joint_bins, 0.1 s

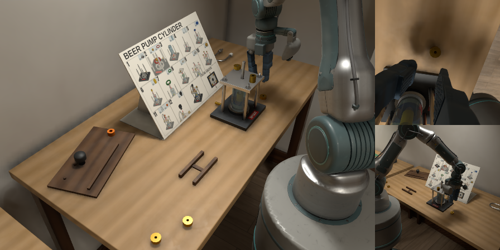R joints 39 27 105 -5 53 -128, 407 -329 102, -13 1 -99, -99 -5 13, 32. Torso joints 125. Base. Camera -65 611 695, 52 -58 -62, -75 -66 0

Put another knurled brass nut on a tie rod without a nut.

131 133 130 127 120 124 90 128 128 128 128
